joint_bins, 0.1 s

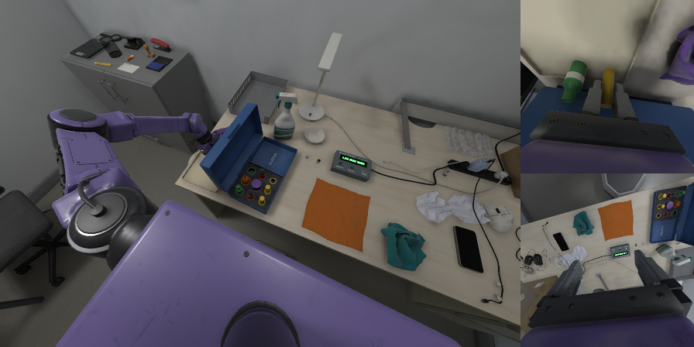R joints 156 42 61 80 66 156 149, 429 -264 628, 0 0 -100, 0 100 0, 94. L joints 83 72 59 86 112 62 62, 440 374 55, -2 -50 -87, 100 -4 0, 24. Torso joints 801. Base. Head 25 62. Camera 109 27 748, 43 20 -88, 42 -91 0

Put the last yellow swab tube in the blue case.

128 128 128 128 128 128 128 255 136 133 128 134 121 135 132 54 128 128 128 128 128 128
